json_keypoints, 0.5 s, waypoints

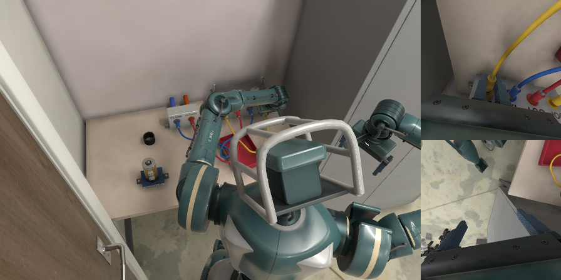R 302 -202 317, 9 -5 -99, 57 82 1, 110. L 642 102 46, 34 20 -92, -49 87 0, 17. Base. Camera -319 84 1107, 57 16 -81, 27 -96 1
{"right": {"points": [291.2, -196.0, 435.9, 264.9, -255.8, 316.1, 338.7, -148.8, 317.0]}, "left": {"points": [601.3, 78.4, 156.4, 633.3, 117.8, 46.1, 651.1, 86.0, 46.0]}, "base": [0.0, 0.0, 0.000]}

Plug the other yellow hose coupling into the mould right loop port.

{"right": {"points": [291.2, -196.1, 435.9, 264.8, -255.9, 316.1, 338.7, -148.9, 317.0]}, "left": {"points": [611.8, 85.5, 155.9, 648.5, 118.1, 45.9, 658.5, 100.3, 45.9]}, "base": [0.1, 0.0, 0.000]}
